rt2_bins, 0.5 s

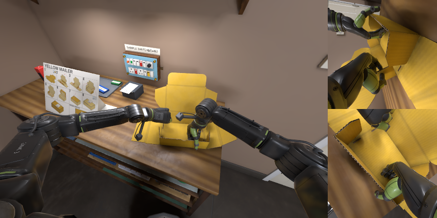R 461 -57 33, -50 -17 -85, 80 30 -52, 53, tips 15 13 124, 20 81 125, 4 81 125, -13 82 122, -28 84 109. L 573 111 59, 71 4 -70, -5 100 1, 0, tips 16 -37 105, 19 -51 108, 7 -45 63, -10 -42 56, -22 -42 51. Base. Head 12 43. Camera 97 17 588, 71 15 -69, 20 -98 0

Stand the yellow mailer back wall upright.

0 127 128 128 128 128 128 65 128 128 128 128 128 128 128 128 128 128 128 128 128 128 128 120 127 120 128 111 128 255 128 128 128 128 128 128 128 128 128 128 128 128 128 128 128 128 128 128 128 128
